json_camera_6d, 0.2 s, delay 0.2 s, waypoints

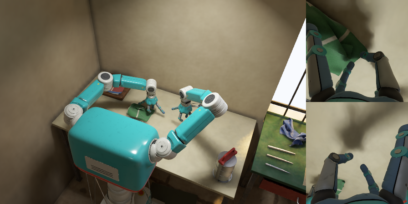R 193 100 1779, 0 71 70, -71 49 -50, 27, tips 0 -21 123, 97 0 108, 0 20 123, -96 0 109. L -11 49 1962, 0 71 71, 45 -63 63, 23, tips 0 18 123, 95 0 110, 0 -18 123, -93 0 111. Base. Camera 1460, 0 -71 -71
{"right": {"position": [0.193, 0.100, 1.779], "rotation": [0.704, 0.496, -0.509, -0.710, 0.495, -0.501], "gripper": 0.027, "thumb": [0.000, -0.021, 0.123], "index": [0.097, 0.000, 0.108], "middle": [0.000, 0.020, 0.123], "ring": [-0.096, 0.000, 0.109]}, "left": {"position": [-0.011, 0.049, 1.962], "rotation": [-0.892, -0.318, 0.320, 0.451, -0.633, 0.629], "gripper": 0.023, "thumb": [0.000, 0.018, 0.123], "index": [0.095, 0.000, 0.110], "middle": [0.000, -0.018, 0.123], "ring": [-0.093, 0.000, 0.111]}, "base": [0.000, 0.000, 0.000]}

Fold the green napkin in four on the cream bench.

{"right": {"position": [0.193, 0.100, 1.779], "rotation": [0.704, 0.495, -0.509, -0.710, 0.495, -0.501], "gripper": 0.029, "thumb": [0.000, -0.020, 0.123], "index": [0.096, 0.000, 0.108], "middle": [0.000, 0.020, 0.123], "ring": [-0.097, 0.000, 0.109]}, "left": {"position": [-0.011, 0.061, 1.974], "rotation": [-0.893, -0.319, 0.319, 0.451, -0.634, 0.628], "gripper": 0.022, "thumb": [0.000, 0.018, 0.123], "index": [0.097, 0.000, 0.108], "middle": [0.000, -0.018, 0.123], "ring": [-0.096, 0.000, 0.108]}, "base": [0.000, 0.000, 0.000]}
